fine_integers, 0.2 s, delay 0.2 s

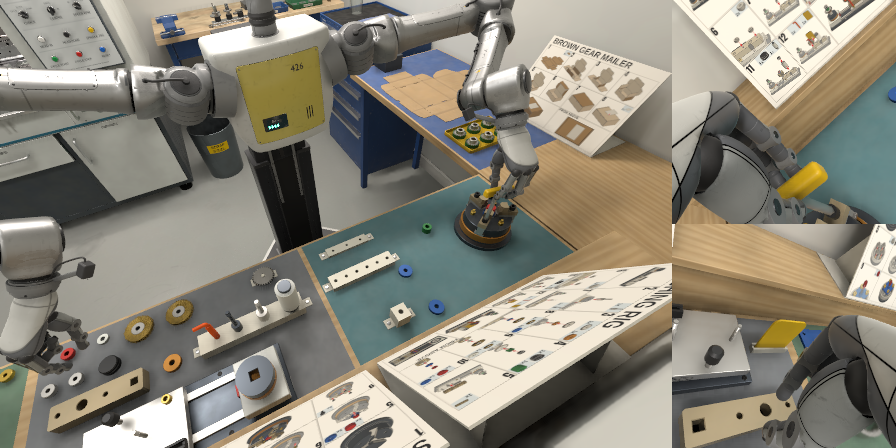R 474 -614 170, 0 1 -100, 71 -70 0, 10, tips 16 33 135, 17 71 136, 7 47 81, -11 43 71. L 588 343 205, 0 0 -100, -97 24 0, 14, tips 15 -31 135, 26 -61 136, 7 -60 136, -11 -44 71. Camera 897 -240 732, -60 27 -75, 47 88 -6
47379,-61389,16959,-28954,-12049,-112,1027,1557,3262,13452,1684,7125,13569,668,4694,8055,-1088,4342,7110,58769,34330,20457,-19365,24731,4,1385,1522,-3060,13474,2636,-6099,13643,690,-6032,13601,-1065,-4358,7117

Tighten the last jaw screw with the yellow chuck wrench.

47384,-61371,16962,-28952,-12052,-113,1061,1566,3263,13456,1664,7157,13569,663,4685,8054,-1090,4341,7119,58774,34361,20404,-19367,24736,12,0,2106,-7659,11266,2057,-3600,12477,499,-4053,12418,-1065,-4358,6817
